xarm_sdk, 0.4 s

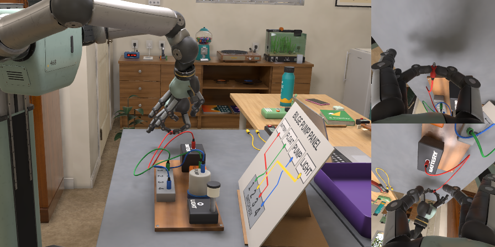R 585 -34 196, -9 39 -92, -78 -61 -17, 39, tips 0 -29 145, 23 100 132, 0 28 147, -23 102 129. L 488 135 73, -14 -15 -98, 99 7 -16, 5, tips 0 13 128, 23 -80 144, 0 -10 130, -23 -78 145. Base. Camera 953 -1317 551, -26 92 -28, 96 28 3
right.set_servo_cartesian([584.7, -34.1, 196.3, -169.2, 20.9, -48.2])
right.set_gripper_position(266)
right.move_thumb(0.0, -29.4, 144.6)
right.move_index(23.0, 99.6, 131.9)
right.move_middle(0.0, 27.7, 146.7)
right.move_ring(-23.0, 102.2, 129.4)
left.set_servo_cartesian([487.7, 135.2, 72.7, -170.9, 8.2, 95.2])
left.set_gripper_position(33)
left.move_thumb(0.0, 13.0, 128.1)
left.move_index(23.0, -79.8, 144.4)
left.move_middle(0.0, -9.7, 130.2)
left.move_ring(-23.0, -78.3, 144.7)
base.move(0.0, 0.0, 0.0)

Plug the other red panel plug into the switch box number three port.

right.set_servo_cartesian([557.2, -46.8, 241.7, -157.5, 20.4, -39.4])
right.set_gripper_position(271)
right.move_thumb(0.0, -30.3, 144.3)
right.move_index(23.0, 103.2, 128.4)
right.move_middle(0.0, 28.1, 146.8)
right.move_ring(-23.0, 101.9, 129.4)
left.set_servo_cartesian([499.1, 88.6, 129.8, -169.7, 21.9, 83.7])
left.set_gripper_position(0)
left.move_thumb(0.0, -4.1, 116.9)
left.move_index(23.0, -77.6, 145.5)
left.move_middle(0.0, 18.3, 107.2)
left.move_ring(-23.0, -77.3, 145.3)
base.move(0.1, 0.0, 0.0)
